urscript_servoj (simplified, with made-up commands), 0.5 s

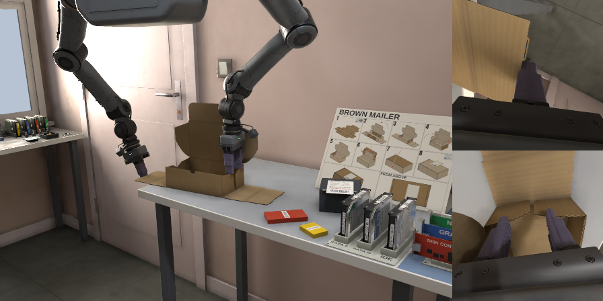R joints 62 12 -121 84 -50 -25 70, 340 -61 884, 2 0 -100, -100 -1 -2, 53. L joints 24 46 -71 59 -38 3 85, 345 348 794, 4 -35 -94, 3 94 -35, 0. Torso joints 671. Base. Camera -906 -747 1307, 84 48 -25, 49 -87 -3
right: servoj([1.0830, 0.2136, -2.1041, 1.4576, -0.8749, -0.4286, 1.2205])
right: rq_move(112)
left: servoj([0.4164, 0.8034, -1.2312, 1.0337, -0.6614, 0.0541, 1.4905])
left: rq_move(255)
set_torso([0.671])
set_base([0.000, 0.000, 0.0000])

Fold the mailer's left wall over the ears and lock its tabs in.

right: servoj([1.0692, 0.2087, -2.1107, 1.4321, -0.8606, -0.4171, 1.2053])
right: rq_move(110)
left: servoj([0.3644, 0.9138, -1.1763, 1.2448, -0.6370, 0.0170, 1.5466])
set_torso([0.670])
set_base([0.000, 0.000, 0.0001])
